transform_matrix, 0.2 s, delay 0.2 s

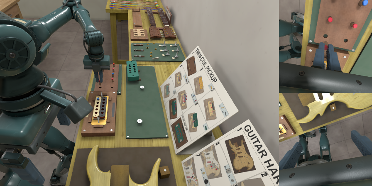R 364 -219 1163, 0 0 -100, 0 -100 0, 110. L 311 273 925, 0 0 -100, 99 13 0, 7. Base. Camera 525 -386 1471, -2 73 -68, 100 7 5
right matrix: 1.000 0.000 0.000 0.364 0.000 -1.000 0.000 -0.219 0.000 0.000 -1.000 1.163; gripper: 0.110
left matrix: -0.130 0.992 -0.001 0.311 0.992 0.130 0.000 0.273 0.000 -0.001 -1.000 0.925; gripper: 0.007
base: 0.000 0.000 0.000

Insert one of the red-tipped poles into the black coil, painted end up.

right matrix: 1.000 0.000 0.000 0.364 0.000 -1.000 0.000 -0.220 0.000 0.000 -1.000 1.163
left matrix: -0.129 0.992 0.007 0.341 0.992 0.129 0.002 0.196 0.001 0.008 -1.000 0.957; gripper: 0.000
